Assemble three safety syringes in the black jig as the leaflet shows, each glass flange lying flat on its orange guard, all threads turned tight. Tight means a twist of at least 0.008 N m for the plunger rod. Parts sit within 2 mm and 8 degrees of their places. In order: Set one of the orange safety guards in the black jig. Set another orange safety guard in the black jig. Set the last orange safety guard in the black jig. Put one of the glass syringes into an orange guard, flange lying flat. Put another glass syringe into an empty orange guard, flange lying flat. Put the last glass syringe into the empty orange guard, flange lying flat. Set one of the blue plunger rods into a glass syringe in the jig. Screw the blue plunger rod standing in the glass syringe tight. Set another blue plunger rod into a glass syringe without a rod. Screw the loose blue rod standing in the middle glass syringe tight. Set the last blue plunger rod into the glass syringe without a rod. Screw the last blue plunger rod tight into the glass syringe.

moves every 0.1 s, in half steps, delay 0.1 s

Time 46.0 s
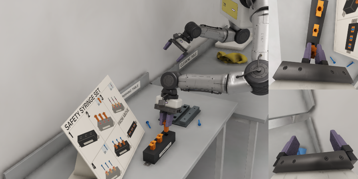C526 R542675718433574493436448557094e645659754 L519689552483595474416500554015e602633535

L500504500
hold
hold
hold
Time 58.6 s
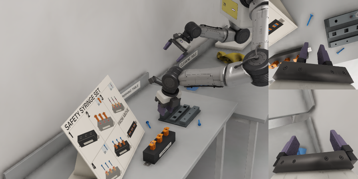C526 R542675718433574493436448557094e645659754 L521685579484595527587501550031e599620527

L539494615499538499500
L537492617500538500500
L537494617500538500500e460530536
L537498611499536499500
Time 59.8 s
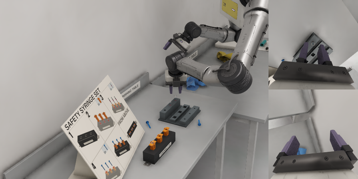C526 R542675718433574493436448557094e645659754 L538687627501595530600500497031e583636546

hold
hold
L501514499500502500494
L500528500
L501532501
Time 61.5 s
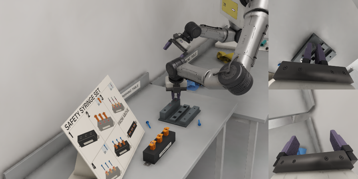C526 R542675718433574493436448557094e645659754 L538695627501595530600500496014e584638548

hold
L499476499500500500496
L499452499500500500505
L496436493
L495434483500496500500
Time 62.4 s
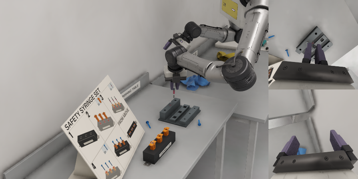C526 R542675718433574493436448557094e645659754 L534677616498595530600500507014e586628538

L467488379500452500500
L466490378500452500500
L463490378499452501500
L464492379499452501500
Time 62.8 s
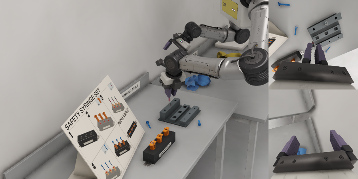C526 R542675718433574493436448557094e645659754 L527673590488595528591500541014e596618527

L466492378500452500500
L466492378500452500500
L467496379499456501500
L470504388497460500500
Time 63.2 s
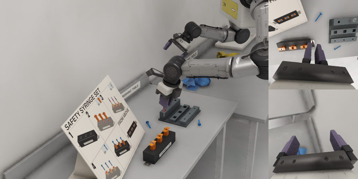C526 R542675718433574493436448557094e645659754 L519671563479595522571500571014e603611522

L475512410499472499500
L481518437500486500500
L491520467
L497518489
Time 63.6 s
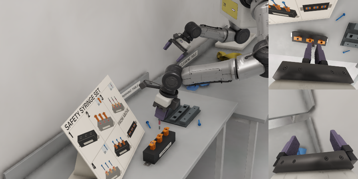C526 R542675718433574493436448557094e645659754 L513673543475595516554500584014e603609521

L500512500
hold
hold
L500500500
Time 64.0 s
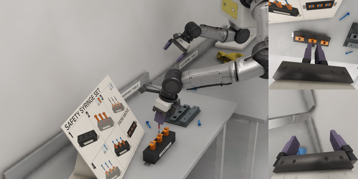C526 R542675718433574493436448557094e645659754 L513676542475595516554500584014e603611522

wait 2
L500504500499500499500
L500510500499500496500
L500520500
L500530500
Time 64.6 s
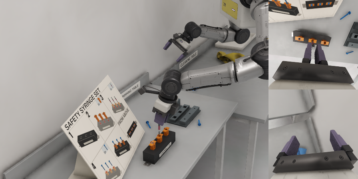C526 R542675718433574493436448557094e645659754 L513678542476596516554500584014e602611522

L500536500
L499534501
L500534500
L501534501
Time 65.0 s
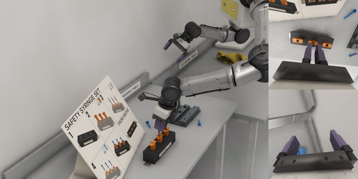C526 R542675718433574493436448557094e645659754 L513685542476596516554500584014e601615524

L500536500
L500532500
L500524500
L500512500
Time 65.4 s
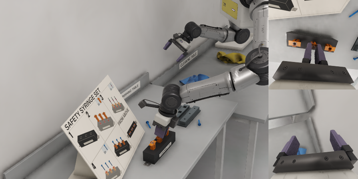C526 R542675718433574493436448557094e645659754 L513692542477596516554499584014e600618526

hold
hold
L500502500
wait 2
L500500500500500500510
L500500500500500500509
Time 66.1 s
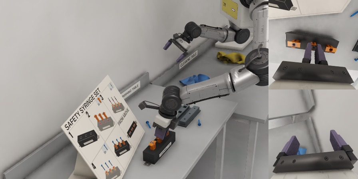C526 R542675718433574493436448557094e645659754 L513693542476596516554500584014e600619527

hold
hold
hold
hold
hold
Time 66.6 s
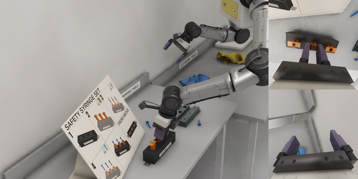C526 R542675718433574493436448557094e645659754 L513693542476596516554500584023e600619527

hold
L502484517500496500508
L508470540500490500500
L515468574500472500500
L523478602501454501500
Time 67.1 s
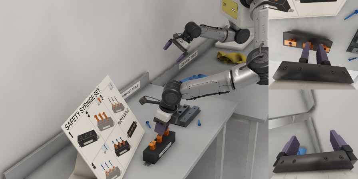C526 R542675718433574493436448557094e645659754 L514690546476596515551500586024e601618526

L527486621501442501500
L526488622500434500500
L526490619500432500500
L526492619501432501500
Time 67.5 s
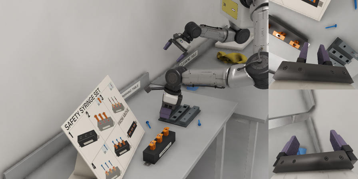C526 R542675718433574493436448557094e645659754 L520685573471596502507500600031e602623528

L529494619501432501500
L529492619500432500500e464576581
L529496619500434500500e457568588
L526500611500438500500e443546579
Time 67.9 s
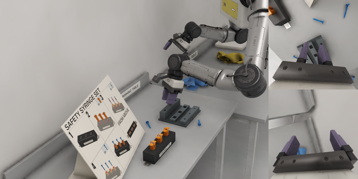C526 R542675718433574494436448557094e645659753 L526684599473596488458500591031e596639543

L522508590500450500500e442524558
L516512565500462500500e451508541
L511514537500476500500e470502526
L505514517499488499500e483498511
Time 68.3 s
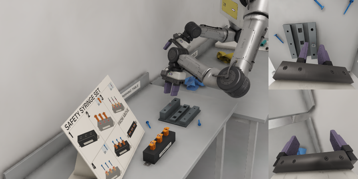C526 R542675718433574493436448557094e645659753 L531685616478595479430500571031e585646556

Le489494500
L500504500501498499500e489490494
Le490488493
hold
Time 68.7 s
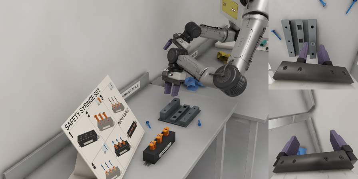C526 R542675718433574493436448557094e645659754 L531687618480595478427500568031e582645557

Le493492496
hold
hold
hold
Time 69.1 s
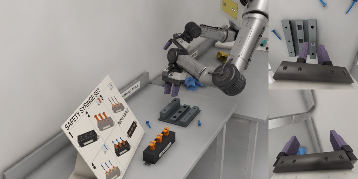C526 R542675718433574493436448557094e645659754 L531687617480595478427500568031e581643556

L500514500500500500494e494494497
L500526500500498500500e489490497
L499530499e493494498
L500526500
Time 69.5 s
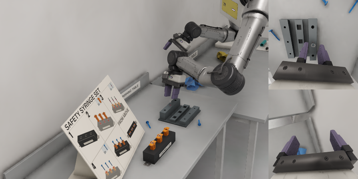C526 R542675718433574493436448557094e645659754 L531691617480595478427500568031e580642556

L501520501
L501512501
hold
hold
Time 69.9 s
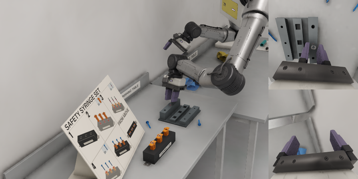C526 R542675718433574493436448557094e645659754 L531695618480596478427500568025e580643556

L499500499500500500485
hold
hold
hold
hold
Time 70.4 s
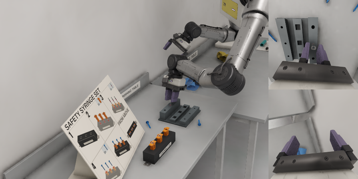C526 R542675718433574493436448557094e645659754 L531695617480596478427500568019e580643556

hold
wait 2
L499478501e485484493
L500454500e473468484
L497440491500502500500e478466480
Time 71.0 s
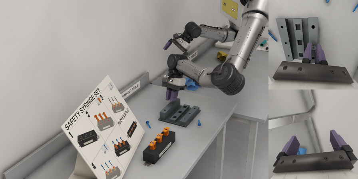C526 R542675718433574493436448557094e645659754 L531694617480596478427500568014e579641556

L496440479500506500500e489468471
L493450446500526500500
L483462413500548500500
L482472395500564500500
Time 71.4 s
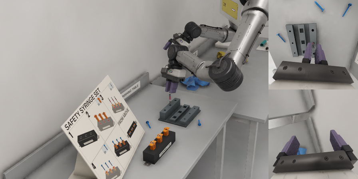C526 R542675719433574493436448556094e645659754 L530681612478595480433500574014e577633548

L482478395500572500500
L484482396500574500500
L482482395500574500500
L484484394500576500500
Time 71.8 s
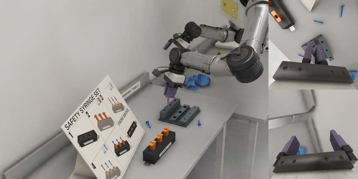C526 R542675718433574493436448557094e645659754 L526676590471595493478500597014e588615529

L484486394500576500500
L485490398500572500500
L485494404499566501500
L489506419499548501500
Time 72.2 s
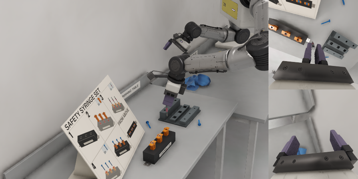C526 R542675718433574493436448557094e645659754 L522673567472596510532500595014e599601520

L491514442500526500500
L495518469500512500500
L499516490
L500510500
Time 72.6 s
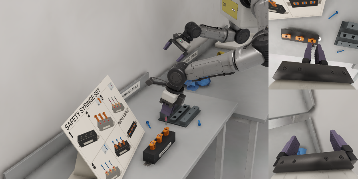C526 R542675718433574493436448557094e645659754 L520675554475595516553500585014e602598518

L500504500
hold
hold
hold
L500506500501500501500
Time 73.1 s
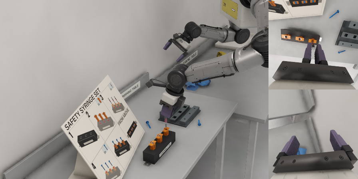C526 R542675718433574493436448557094e645659754 L520676553475595516554500584014e602599518

L500512500503500503500
L501520501503500503500
L501528501
L500534500
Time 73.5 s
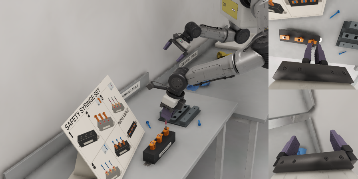C526 R542675718433574493436448557094e645659754 L520679554473595517554500584014e602600519

L500536500
L500536500
L500534500
L500532500
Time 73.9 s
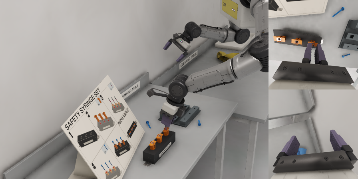C526 R542675718433574493436448557094e645659754 L520687553473595518554500584014e600604520

L500532500
L500524500
L500512500
L500504500
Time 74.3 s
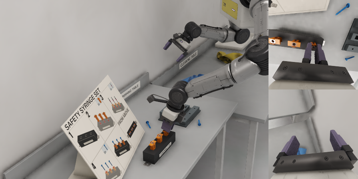C526 R542675718433574493436448557094e645659754 L520693554473595517554500584014e599607521

hold
hold
L500502500500500500510
L500502500500500500508
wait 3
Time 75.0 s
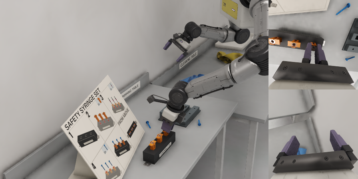C526 R542675718433574493436448557094e645659754 L520693553473595517554500584019e599607522

hold
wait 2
L496482510500492500508
L490466521501480501500
L480470531501460504500
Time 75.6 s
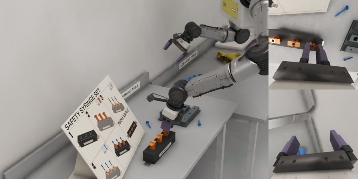C526 R542675718433574493436448557094e645659754 L520691555472595516550500587022e599607521

L477488539501440504500
L476500545501430504500
L477506542501426504500e471536525
L477508539500426506500
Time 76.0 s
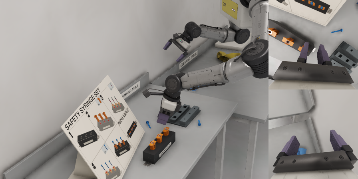C526 R542675718433574493436448557094e645659754 L515688563465594503508500600030e597610524

L478508541498426504500
L481512541498426504500
L479512539497426506500
L481514538497428506500
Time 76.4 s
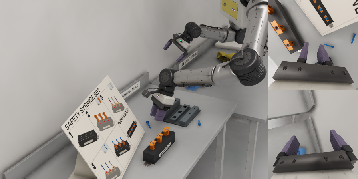C526 R542675718433574493436448557094e646659753 L510690572466592482455500589030e589621531

L481512541498428504500
L484514541497426503500e452546566
L484516541494426503500
L485518539494428503500e448530572
